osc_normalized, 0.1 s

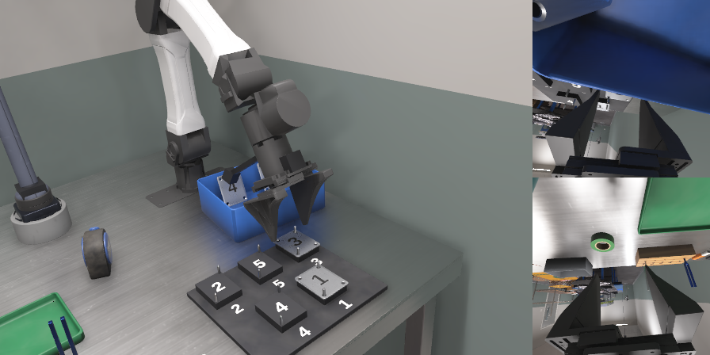R 306 -302 122, 64 4 -77, -13 99 -6, 75. L 389 293 44, 49 -1 -87, 2 100 0, 66. Camera 910 -135 476, -71 54 -45, 63 77 -8

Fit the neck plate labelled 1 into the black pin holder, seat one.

[0.000, 0.000, 0.000, 0.000, 0.000, 0.000, -1.00, 0.004, -0.001, -0.006, -0.002, -0.015, 0.003, -0.63]
